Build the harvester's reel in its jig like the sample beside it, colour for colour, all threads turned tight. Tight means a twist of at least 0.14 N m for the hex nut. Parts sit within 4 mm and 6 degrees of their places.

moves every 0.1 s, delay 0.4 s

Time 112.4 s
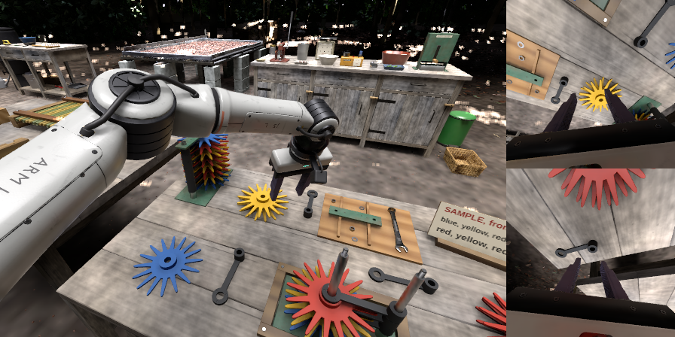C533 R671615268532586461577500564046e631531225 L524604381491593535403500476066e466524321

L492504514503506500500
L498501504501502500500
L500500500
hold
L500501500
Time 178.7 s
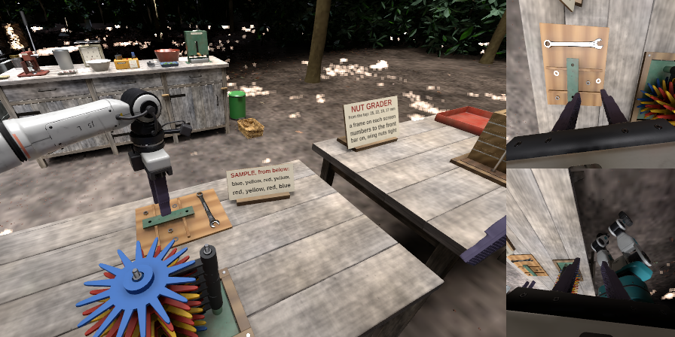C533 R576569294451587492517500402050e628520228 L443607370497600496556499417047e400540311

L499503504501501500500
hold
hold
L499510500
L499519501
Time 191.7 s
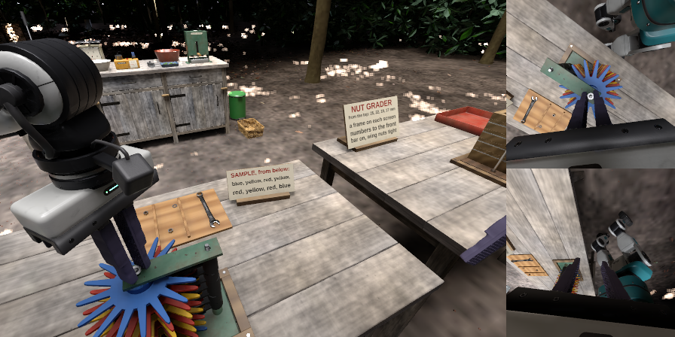C533 R576569294451587492517500402050e628520228 L460579305500600500461500408014e388532301

L500500500500500500510
hold
hold
hold
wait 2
L500494502
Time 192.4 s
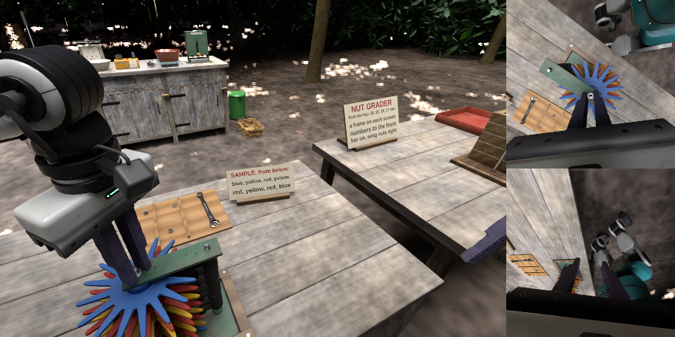C533 R576569294451587492517500402050e628520228 L460579305500600500461500408023e387533301

L499484505500499500500
L496483518500496500500
L491491536500491500500
L488502549500488500500
L487510553500487500500
L487517553500487500500e503504503
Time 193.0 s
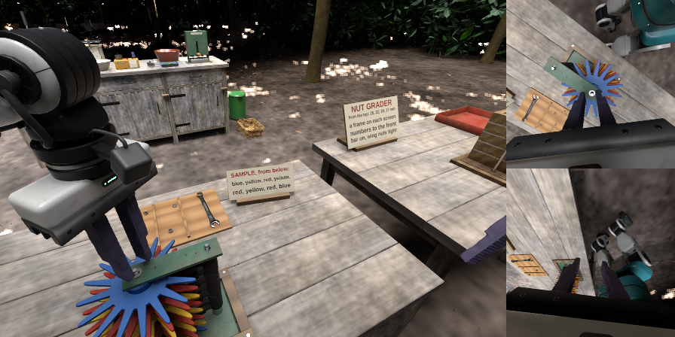C533 R576569294451587492517500402050e628520228 L459575307500600500463500407024e388532301

L488522553501487501500e503503504
L488525552502487501500
L488528550501488500500
L488531549501488500500
L488532549502488500500
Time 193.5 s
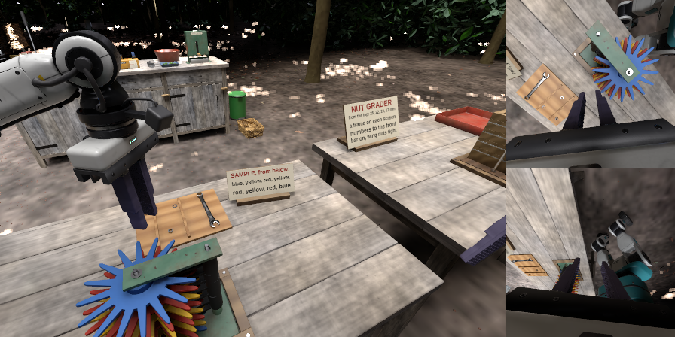C533 R576569294451587492517500402050e628520228 L453579333500600498485499401024e388534302

L489531549502488500500
L489531549501488501500
L488532549501488501500
L489532548502488500500
L489529545502489500500
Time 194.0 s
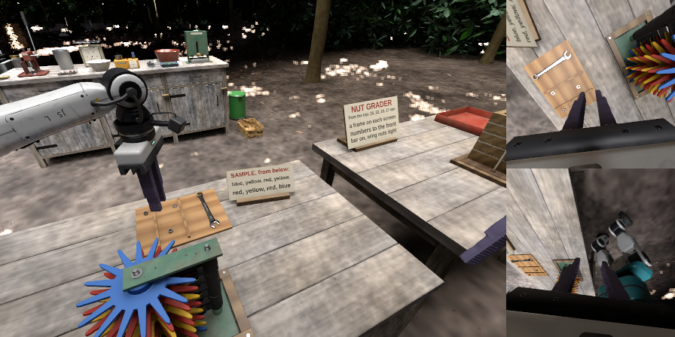C533 R576569294451587492517500402050e628520228 L447593358500600499506499400024e394538307

L490526541502490501500
L492522536502492501500
L495518529501494500500
L497512519501496500500
hold
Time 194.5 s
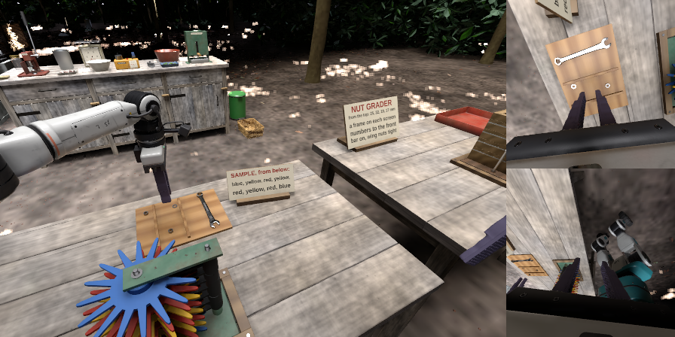C533 R576569294451587492517500402050e628520228 L440611385500600499529498404024e408543316

hold
L500500501
hold
hold
L500509500
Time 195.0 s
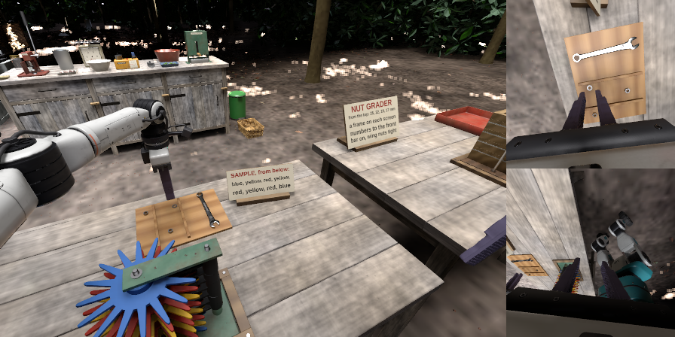C533 R576569294451587492517500402050e628520228 L438618395500600499537499407024e423546322

L499518500
L500523500
L500523500
L500519500
L500514500
L500508500
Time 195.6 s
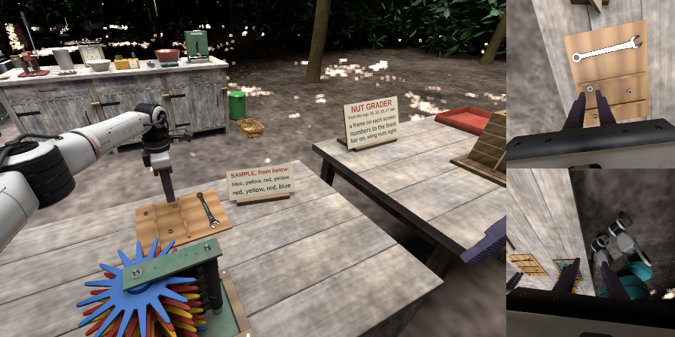C533 R576569294451587492517500402050e628520228 L438622396500600500537500407024e423548322

hold
hold
hold
hold
L500501500500500500486
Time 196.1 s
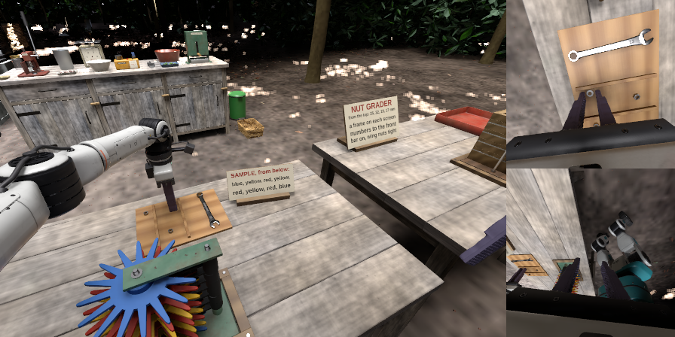C533 R576569294451587492517500402050e628520228 L438630396500600500537500407024e426552323

hold
hold
hold
hold
hold
L501499500
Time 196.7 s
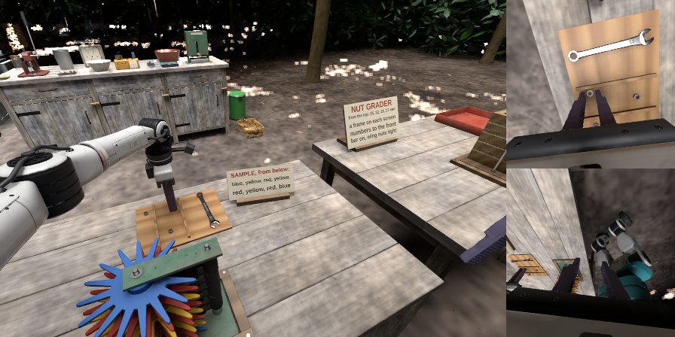C533 R576569294451587492517500402050e628520228 L438630396500600500537500407024e425552322

L502489497500500500494
L504478493
L509473482
L516474472
L519474464
L522471459
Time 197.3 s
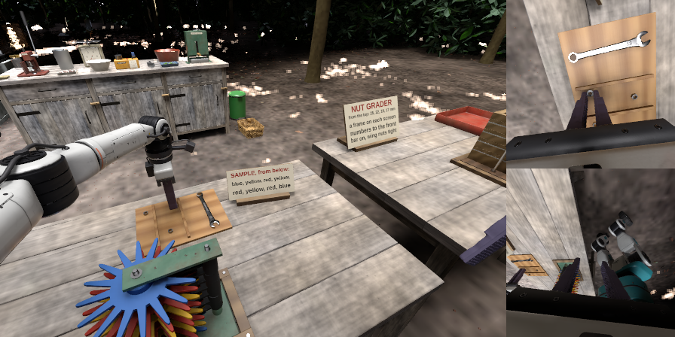C533 R576569294451587491517500402050e628520228 L439627395500600500537500407015e424551322

L524468457e478485489
L525467456
L525468455
L525468455
L525468455
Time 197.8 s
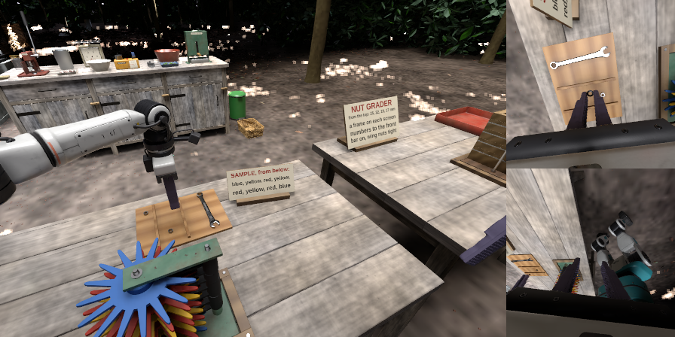C533 R576569294451587491517500402050e628520228 L448612377500600501537501407015e406545316

L525467456
L525467456
L526467456
L526468455
L525468455
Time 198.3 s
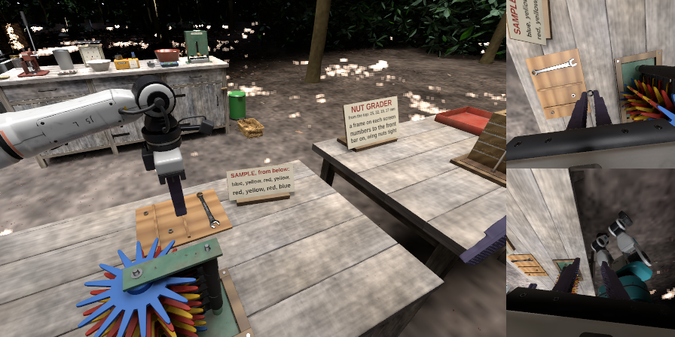C533 R576569294451587491517500402050e628520228 L461594353500600501537501407015e399539311

L524471458e515477506
L522475462e515473504
L519481468e514480504
L515487475e513487504
L510492484
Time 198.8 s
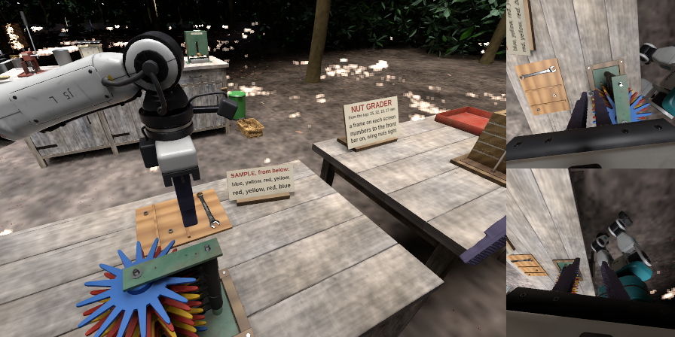C533 R576569294451587491517500402050e628520228 L475577329500600501537501407015e403532314

hold
hold
L500500500
hold
L500504500
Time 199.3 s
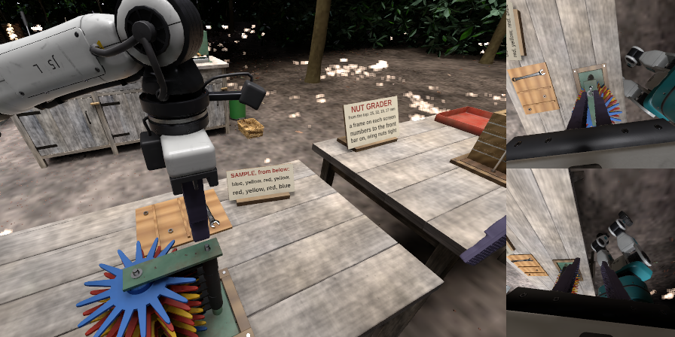C533 R576569294451587492517500402050e628520228 L482569316500600500537501407015e410523316

L500512500
L500516500
L500515500
L501512500
L500509500
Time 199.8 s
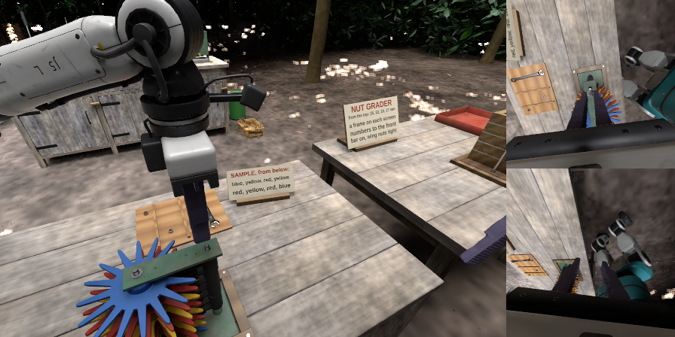C533 R576569294451587492517500402050e628520228 L482570315500600500537500407015e410523316

L500508501
L500507500
L500506500
L500505500
L500503500
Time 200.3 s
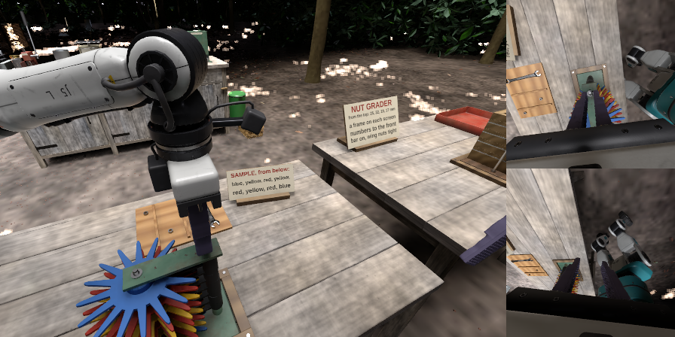C533 R576569294451587492517500402050e628520228 L483577315500600500537500407015e409526316

hold
hold
L500500500500500500510
L500500500500500500509
hold
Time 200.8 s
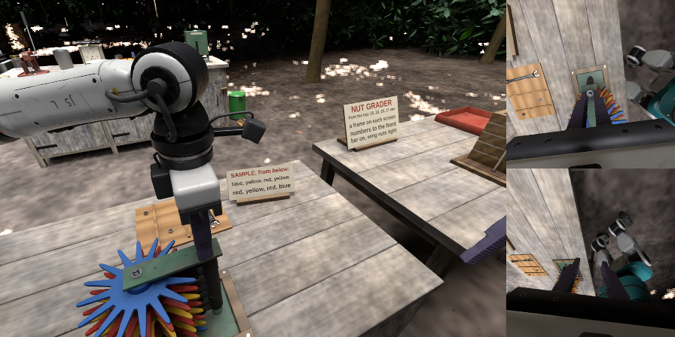C533 R576569294451587492517500402050e628520228 L483580315500600500537500407015e409528316

hold
L500499501
L498490503500498500500
L494481509500496500500
L483486524500491500500
L473498537500486500500
L469515542500484500500
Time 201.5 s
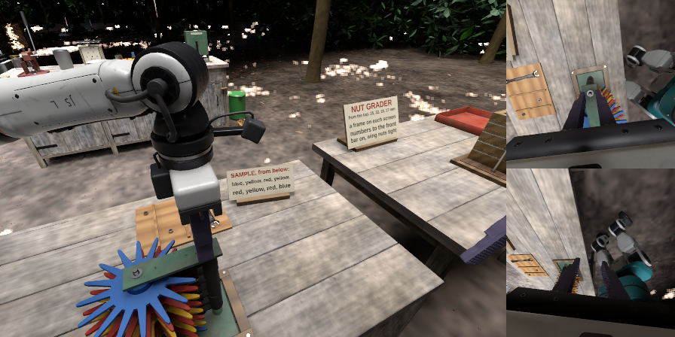C533 R576569294451587492517500402050e628520228 L483580315500600500537500407024e409528316

L469527541500484500497
L471534539500485501500
L473537538501485501500e489511493
L474539537501486500500
L474539536501486500500
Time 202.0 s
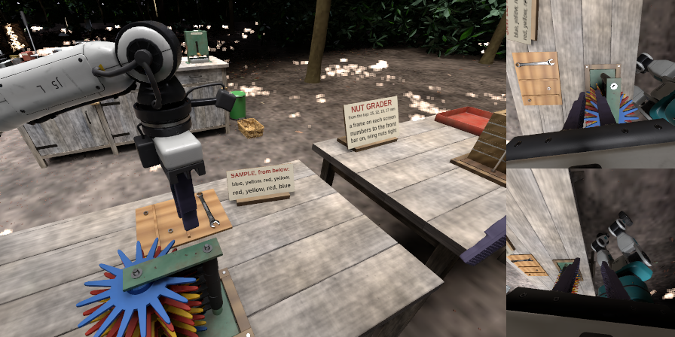C533 R576569294451587492517500402050e628520228 L474576328501600500552500415024e402529312

L474540536501486500500
L475539536501486500500
L477535533501487500500
L480531529501489500500
L485525524501492501500
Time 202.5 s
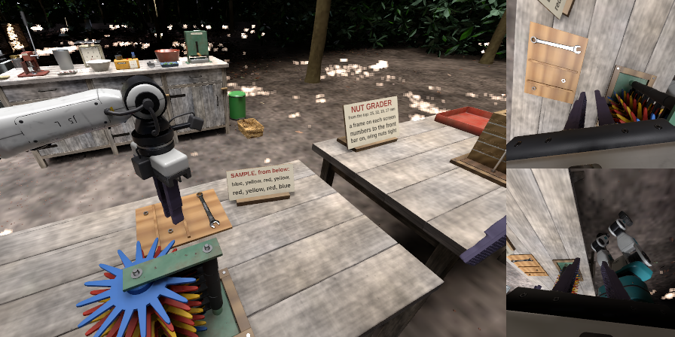C533 R576569294451587492517500402050e628520228 L457597350500600499576499435021e396537309

L489519518501494501500
L494510510502497500500
hold
L501499500501500500500
hold
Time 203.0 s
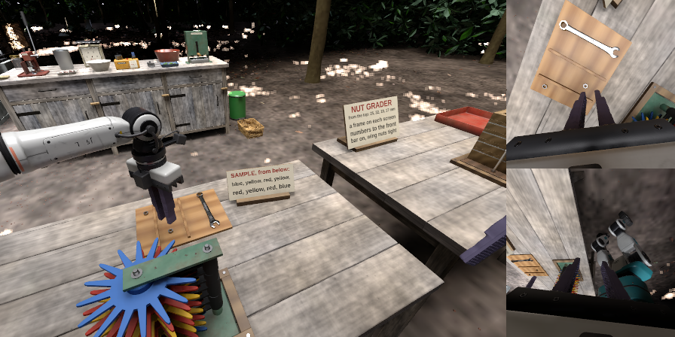C533 R576569294451587492517500402050e628520228 L445615367500600498588499453021e398542310

L501502500
L500509500
L500517500
L501522499
L501523499
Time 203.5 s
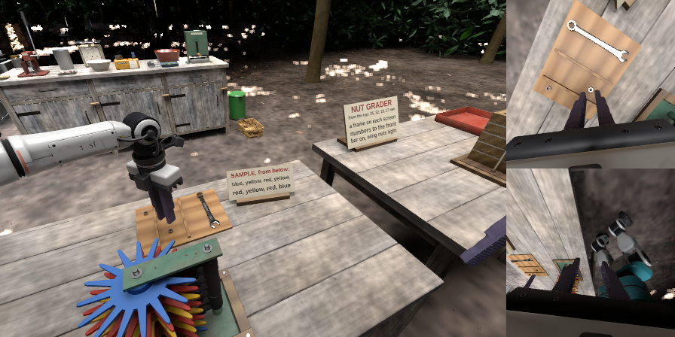C533 R576569294451587492517500402050e628520228 L444617370500600500590500456021e398543310

L500519500
L499513500
L500507500
L500502500500501500479
hold
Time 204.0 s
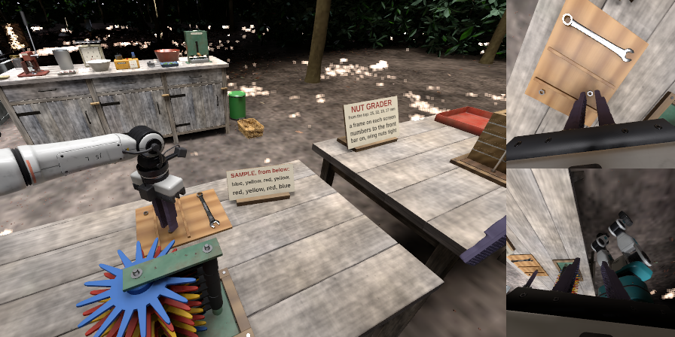C533 R576569294451587492517500402050e628520228 L444625369500600500590500456021e399546311

hold
hold
hold
hold
L500498500
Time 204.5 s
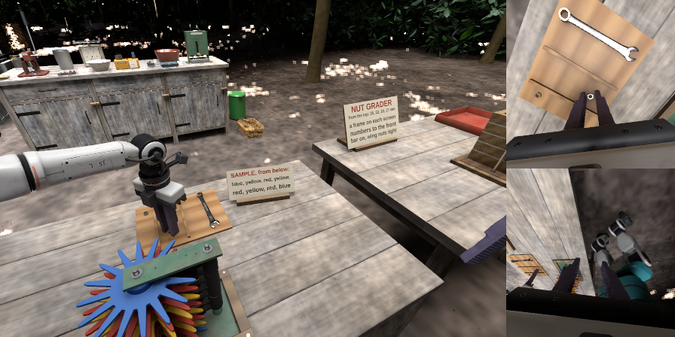C533 R576569294451587492517500402050e628520228 L444630369500600500589500455021e399547311

L501488498500498500500
L502477495500496500500
L504467484500488500500e489485493
L506462473499480500500
L507458467499476500500
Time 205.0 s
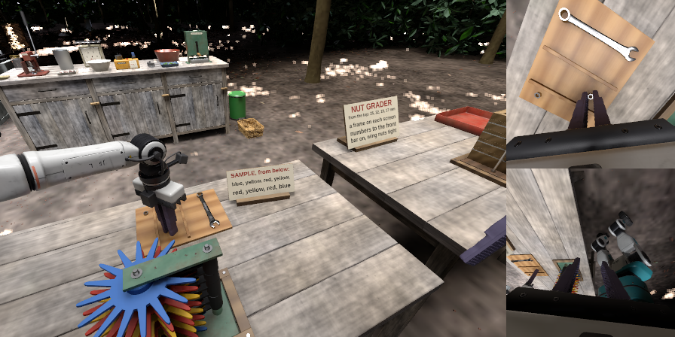C533 R576569294451587492517500402050e628520228 L444630369500600500589500455012e399547311

L508457465499475500500
L509457464499474500500
L509456464499474500500
L509457464499474500500
L509458463499473500500
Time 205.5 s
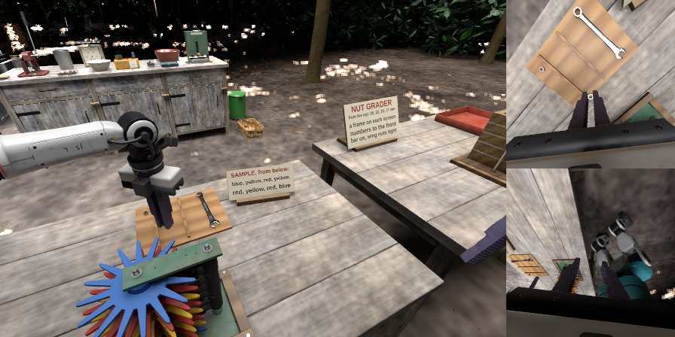C533 R576569294451587491517500402050e628520228 L446611359500600501598500480012e393541306

L510461460498471500500
L510464457498469500500
L511469454499466500500e499487497
L512474452499465500500
L511480455498468500500
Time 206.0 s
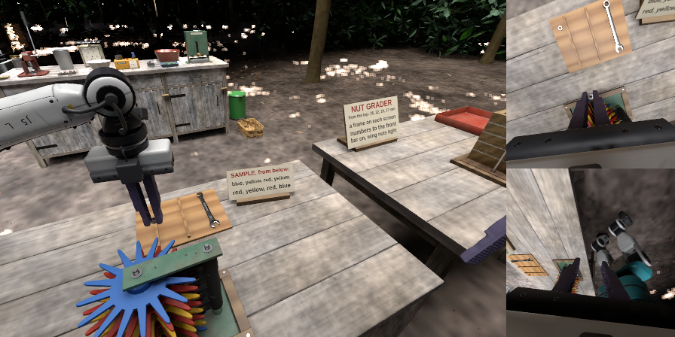C533 R576569294451587491517500402050e628520228 L451588339500600501596500529012e388535301

L510485461498472500500
L508489469499477500500
L506492477499483500500
L503496488
L501499496499498500500
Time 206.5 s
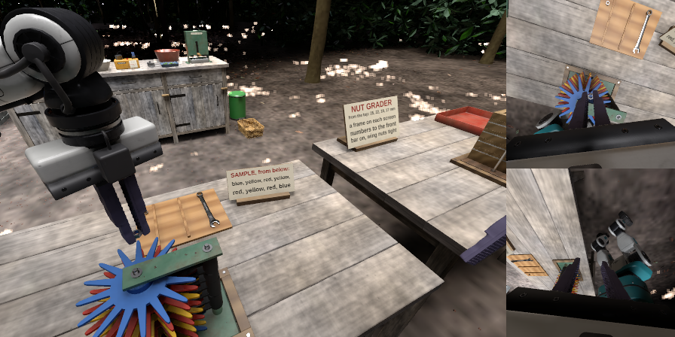C533 R576568294451587491517500402050e628520228 L457572315500600501561499579012e387529300

hold
hold
L501508501500500499500
L500515501
L499516500
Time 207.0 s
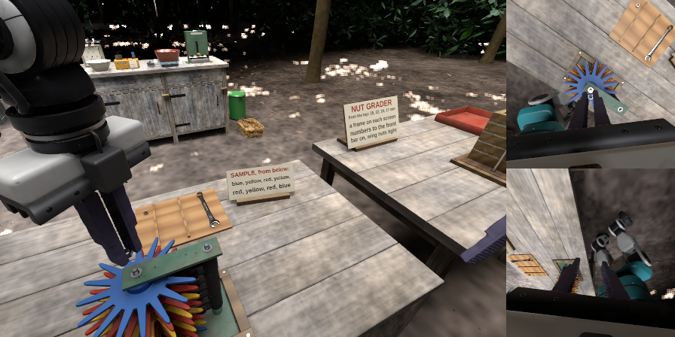C533 R576568294451587491517500402050e628520228 L459568305499600500539500592012e389526301

L500513500
L501509500
L500507500
L500506500
L500505500
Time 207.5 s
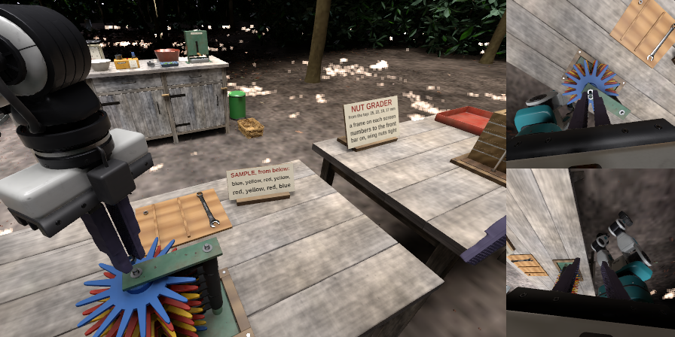C533 R576568294451587492517500402050e628520228 L459573305500600500539500592012e387528300

L500503500
hold
hold
L500501500500524500500
L500501501500549500500e500500500
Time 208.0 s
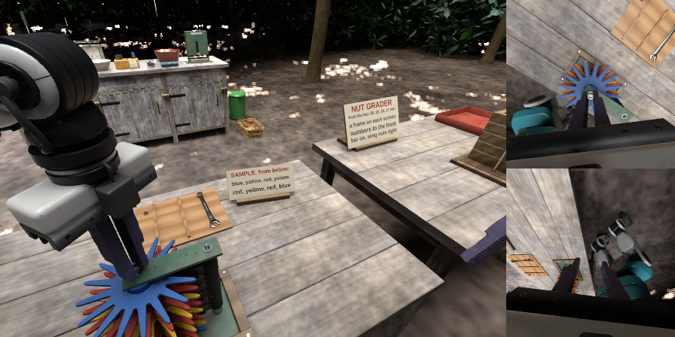C533 R576568294451587492517500402050e628520228 L459577305500600500539500592012e387530299

L501501501500558500500
L501501501500558500500
L501501501500558500500
L501501501500559500500
L501501500500559499500e499501499
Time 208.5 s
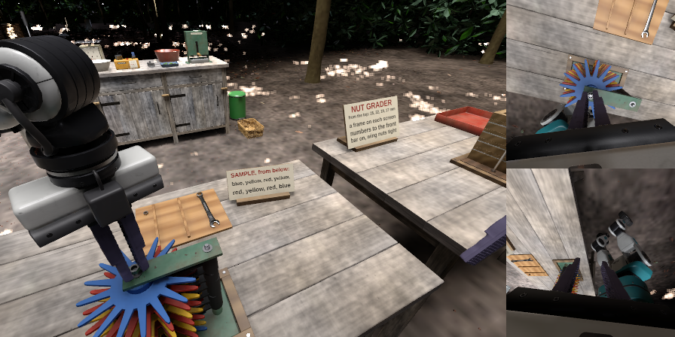C533 R576569294451587492517500402050e628520228 L459578305500600500577500564012e387530299

L501501500500558499500
L502501500500558499500
L502500500500559500500
L502500500500559499500
L502500500500559499500
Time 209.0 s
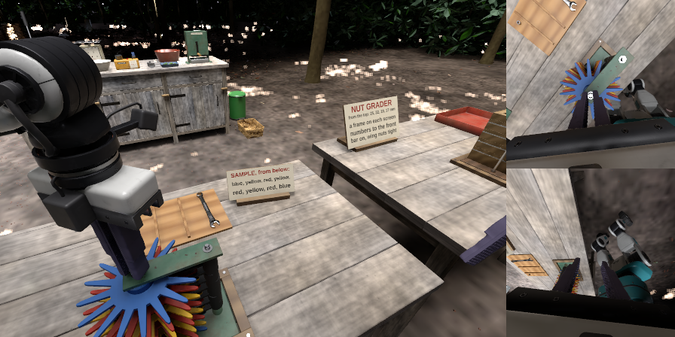C533 R576569294451587492517500402050e628520228 L459578305500600500592500460012e387531300

L501500500500559500500e499501500
L501500499499558500500
L501500499499558500500
L501500499499559500500
L501500499500559499500
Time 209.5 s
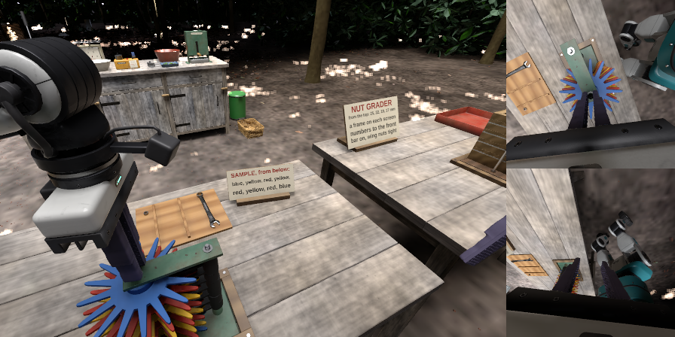C533 R576569294451587492517500402050e628520228 L459578305500600500505500400012e388533301

L501500499500559499500e500501499
L501500499499559500500
L501500499499558500500
L500500499500558500500
L500500499500559500500
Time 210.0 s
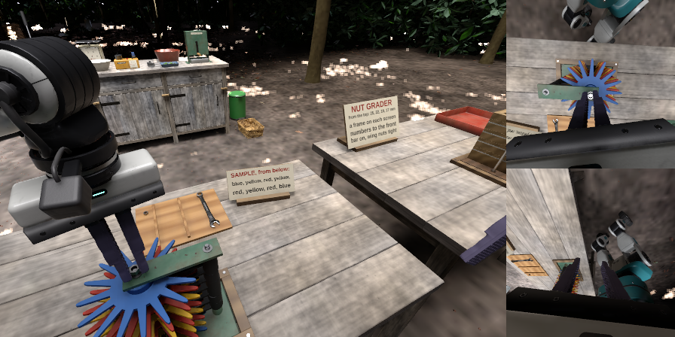C533 R576569294451587492517500402050e628520228 L459578305500600500419500441012e388535302

L500500499500559500500e501500500
L500500500500558500500
L500500500500555500500
L500500500500549500500
L500500500500530500500
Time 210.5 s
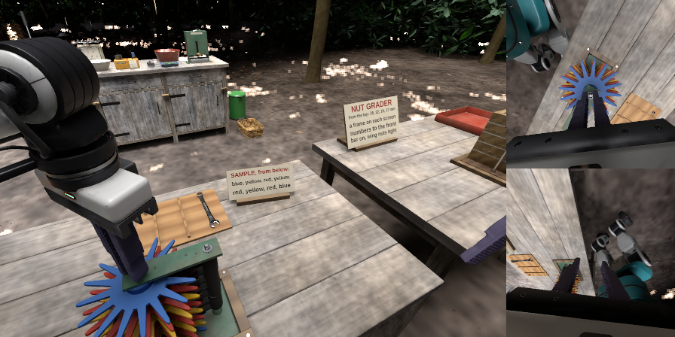C533 R576569294451587491517500402050e628520228 L459578305500600500417500556012e389537302

L500500500500511500500
hold
hold
L500500500500500500510
L500500500500500500509
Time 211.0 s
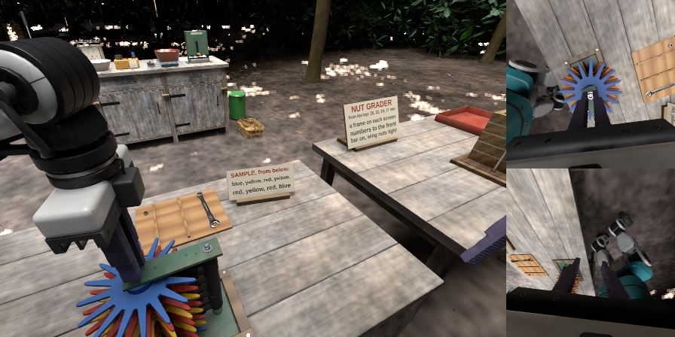C533 R576569294451587492517500402050e628520228 L459578305500600500481500598012e389538303

hold
hold
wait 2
L500500500500496500500
L500500500500475500500
L501499500500453500500
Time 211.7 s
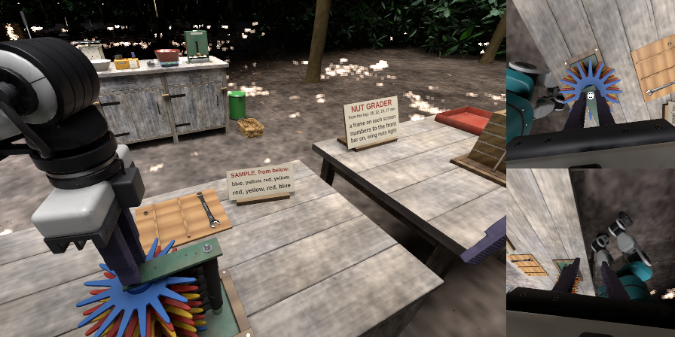C533 R576569294451587492517500402050e628520228 L459578305500600500483500599021e389538303

L501499500500443500500e500494499
L500500500500442500500
L500500500500442500500
L500500500500441500500
L500500500500441500500
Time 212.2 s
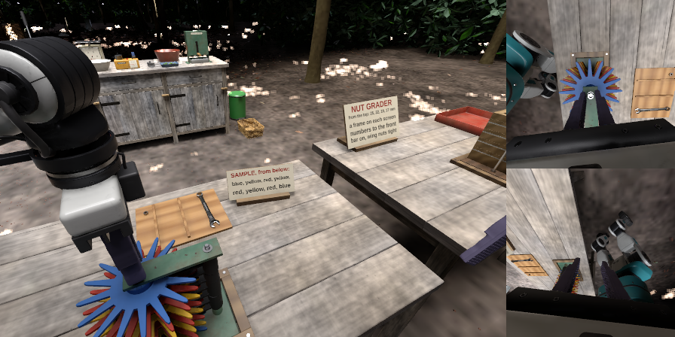C533 R576569294451587492517500402050e628520228 L459578305500600500440500580021e389538303

L500500500500442500500e498495498
L500500500500442500500
L500500500500441500500
L500500500500441499500
L500500500500442499500
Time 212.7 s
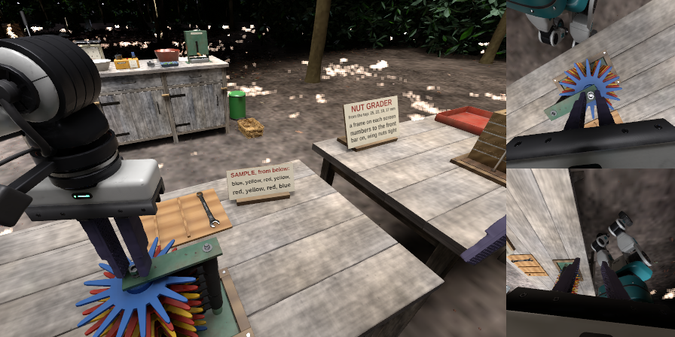C533 R576568294451587492517500402050e628520228 L459578305500600500402500482021e389536302

L500500500500442500500e499496498
L501500500500441500500
L501499500500441500500
L500500500500442500500
L499500500500442500500e498495497
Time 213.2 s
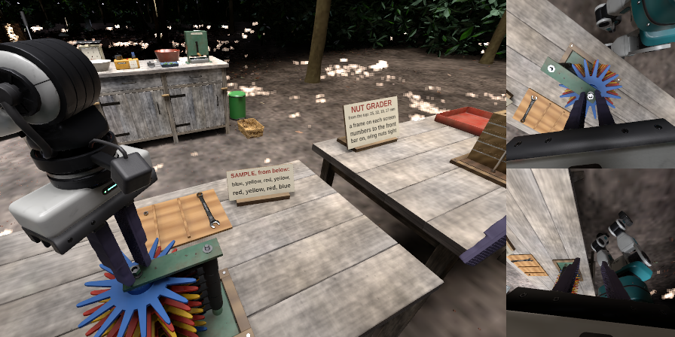C533 R576569294451587491517500402050e628520228 L459578305500600500472500404021e388535301

L500500500500441500500
L500500500500441500500
L500500500500442500500
L500500500500442500500
L500500500500442500500e499496498
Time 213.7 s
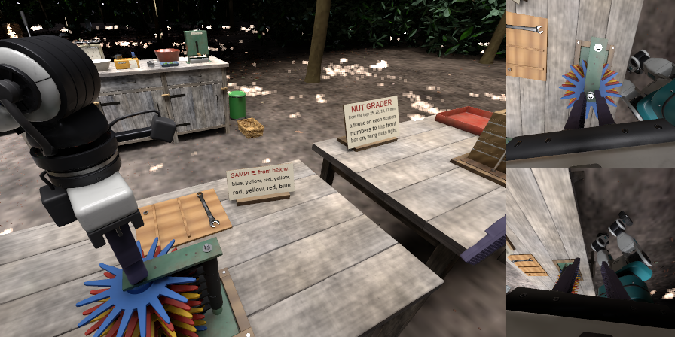C533 R576568294451587492517500402050e628520228 L459578305500600500566500425021e387532300

L500500500500446500500
L500500500500454500479
L500500500500472500500
L500500500
hold
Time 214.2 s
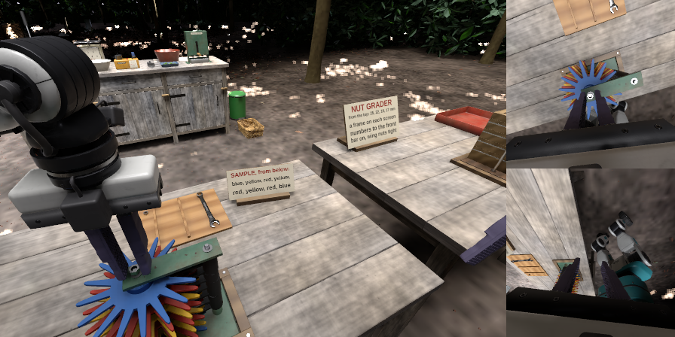C533 R576569294451587491517500402050e628520228 L459578305500600500594500535021e387531300

hold
hold
L500500500500504500500
L500500500500524500500
L500500500500547500500
L501500500500557500500e501500501
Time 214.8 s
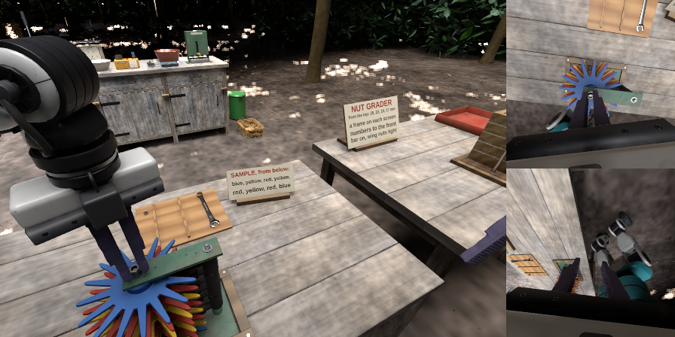C533 R576569294451587492517500402050e628520228 L459578305500600500577500564012e387530299

L501500500500558500500
L501500500500558500500
L501500500500558500500
L501500500500559500500
L501500500500559500500e499500500
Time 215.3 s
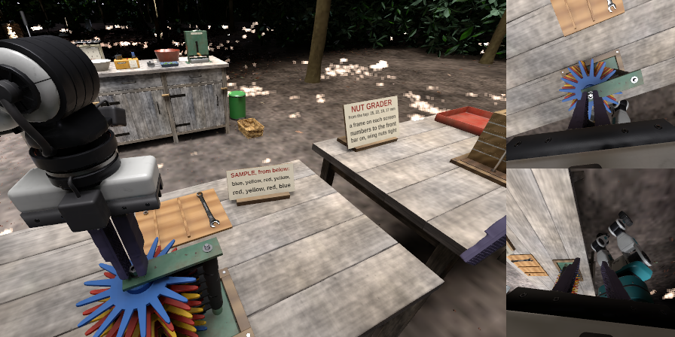C533 R576569294451587492517500402050e628520228 L459578305500600500598500522012e387531300

L501500500500559500500
L501500500500558500500
L501500500499558500500
L501500500499559500500
L501500500500559499500
